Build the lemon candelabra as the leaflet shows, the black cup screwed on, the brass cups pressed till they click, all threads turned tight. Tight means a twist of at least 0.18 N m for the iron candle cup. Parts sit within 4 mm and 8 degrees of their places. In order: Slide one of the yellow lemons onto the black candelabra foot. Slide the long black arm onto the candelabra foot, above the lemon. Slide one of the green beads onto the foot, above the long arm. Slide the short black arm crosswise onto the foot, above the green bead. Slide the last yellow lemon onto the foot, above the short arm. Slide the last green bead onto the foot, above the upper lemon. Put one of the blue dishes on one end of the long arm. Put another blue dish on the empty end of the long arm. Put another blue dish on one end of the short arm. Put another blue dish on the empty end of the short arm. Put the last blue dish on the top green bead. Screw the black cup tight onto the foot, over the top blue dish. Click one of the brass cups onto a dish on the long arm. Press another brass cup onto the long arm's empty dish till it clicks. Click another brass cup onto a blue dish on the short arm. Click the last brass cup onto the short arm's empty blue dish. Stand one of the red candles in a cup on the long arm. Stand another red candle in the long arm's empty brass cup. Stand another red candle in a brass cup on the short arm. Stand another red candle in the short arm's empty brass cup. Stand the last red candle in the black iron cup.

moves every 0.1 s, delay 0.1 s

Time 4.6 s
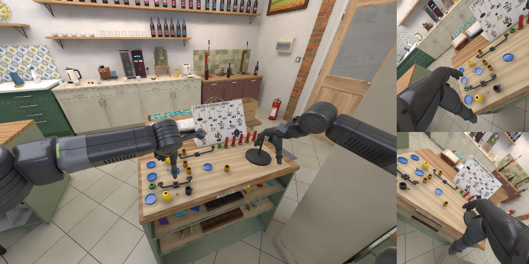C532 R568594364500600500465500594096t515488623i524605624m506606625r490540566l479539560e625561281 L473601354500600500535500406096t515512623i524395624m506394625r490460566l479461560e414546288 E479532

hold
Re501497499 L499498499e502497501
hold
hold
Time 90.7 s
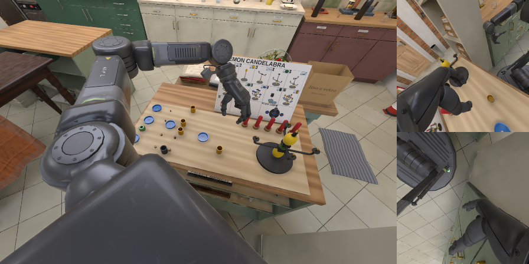C553 R561681190453549427542586530096t515488623i524605624m506606625r490540566l479539560e528621158 L528605347492599488418500558046t515484624i524423626m506423626r490460566l479461559e440552354 E544553

L446520513502503499500
L446520513502503499500
L446520512501503499500
L445521512501503499500
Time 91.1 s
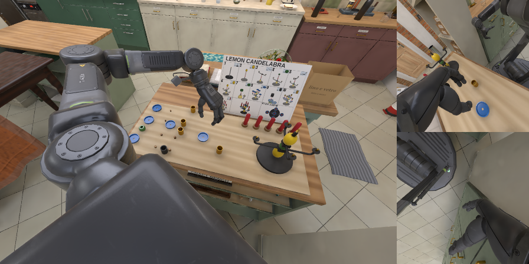C553 R561681190453549427542586530096t515488623i524605624m506606625r490540566l479539560e528621158 L506613353494599492421500561046t515484624i524423626m506423626r490460566l479461559e422554346 E544553

L445521513502503499500
L446520513502503499500
L447520513502502499500
L446521513502502499500
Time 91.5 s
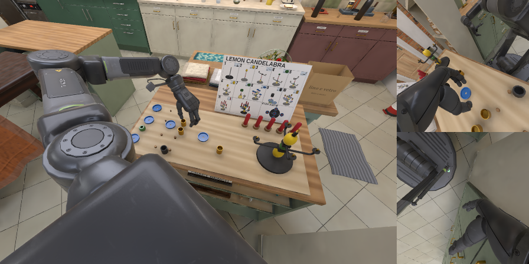C553 R561681190453549427542586530096t515488623i524605624m506606625r490540566l479539560e528621158 L481623359497600494423501564046t515484624i524423626m506423626r490460566l479461559e408552336 E544553

L446521512502503499500
L445521513502503499500e486498486
Re499502499 L446520513502503499500e489500488
L445519513502503500500
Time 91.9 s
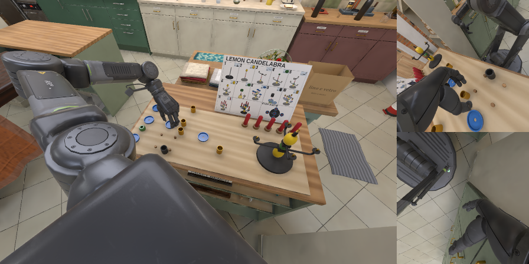C553 R561681190453549427542586530096t515488623i524605624m506606625r490540566l479539560e528621158 L459631364499600497426501567046t515484624i524423626m506423626r490460566l479461559e402550330 E544553

L445517513502503499500
L446517512
L449515511501501500500
L456511510501501500500
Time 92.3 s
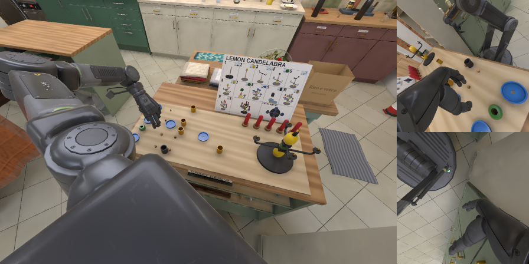C553 R561681190453549427542586530096t515488623i524605624m506606625r490540566l479539560e528621158 L440637368500600499428501569046t515484624i524423626m506423626r490460566l479461559e401550329 E544553

L468507508
L480504505
L492503503
L500502501
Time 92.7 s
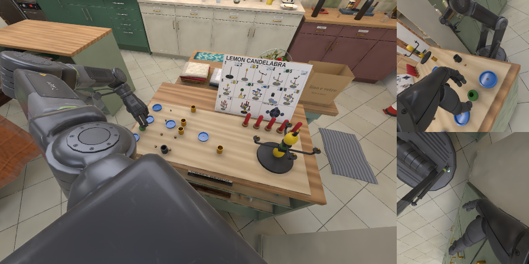C553 R561681190453549427542586530096t515488623i524605624m506606625r490540566l479539560e528621158 L425641372501600500428501569046t515484624i524423626m506423626r490460566l479461559e402551330 E544553

L503501500
hold
hold
hold
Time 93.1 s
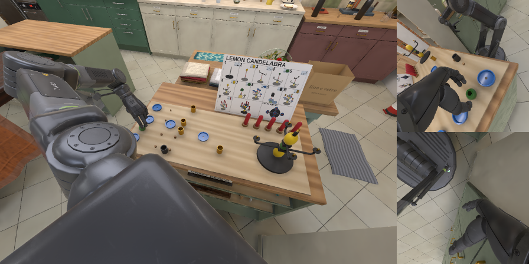C553 R561681190453549427542586530096t515488623i524605624m506606625r490540566l479539560e528621158 L425642372500600500428501570046t515484624i524423626m506423626r490460566l479461559e402551330 E544553

hold
hold
L502498500
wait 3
L502505500t500498500i500501500m500501500
L502511500t500493499i500504499m500504499r500500499l500500499
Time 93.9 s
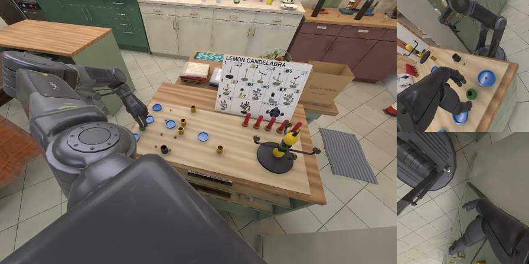C553 R561681190453549427542586530096t515488623i524605624m506606625r490540566l479539560e528621158 L425642372501600500428501570046t515484624i524423626m506423626r490460566l479461559e402551330 E544553

L501516500t500498500i500501500m500501500r499500500l500500501
L501517500t500494499i500504499m500504499r500500499l500500499
L501514500t500500501i500501500m500502500r500500501l500500501
L502510500501501501500t500494500i500507500m500507500
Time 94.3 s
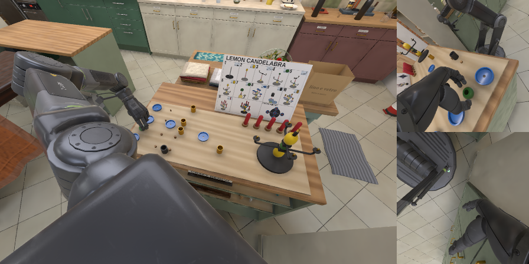C553 R561681190453549427542586530096t515488623i524605624m506606625r490540566l479539560e528621158 L425648372500600500428501570038t515479624i524426625m506426625r490460566l479461559e405553333 E544553

Lt500497500i500504500m500504500
L501501500t500491498m500504499r500500498l500500499
Lt500499500i500501500m500501500r500500499l500500499
Lt500498500i500504500m500504500
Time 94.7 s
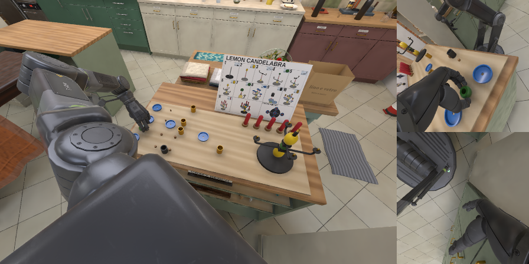C553 R561681190453549427542586530096t515488623i524605624m506606625r490540566l479539560e528621158 L425650372500600500429500570028t515474624i524430625m506431625r490460566l479461559e406554334 E544553

Lt500502500i499500500m500499500r500500501
Lt500493498i499503499m500502499r500500499
Lt501486497i499504499m500504499r500500497l501500497
Lt501486497i500506499m500506499
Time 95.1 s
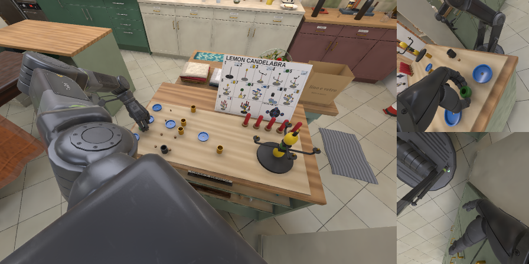C553 R561681190453549427542586530096t515488623i524605624m506606625r490540566l479539560e528621158 L425650372500600500429500570027t515474623i523431625m506432624r490460565l478461559e406554334 E544553

Lt501487497i500507498m500507498r500500497
Lt501487497i499509498m500508497r500500497l501499498
Lt501486496i499510498l501499498
L501498500t502485496r500500497l500500498
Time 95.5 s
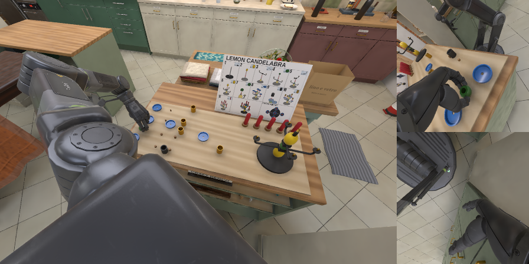C553 R561681190453549427542586530096t515488623i524605624m506606625r490540566l479539560e528621158 L425650372500600500429500570025t515472624i524432625m507433624r490460561l479460555e406554334 E544553

L502497500r500500497l500500498
L502492500t502484496l500500498
L503485499m499508498r500499498l500499498
L511477497t503483496
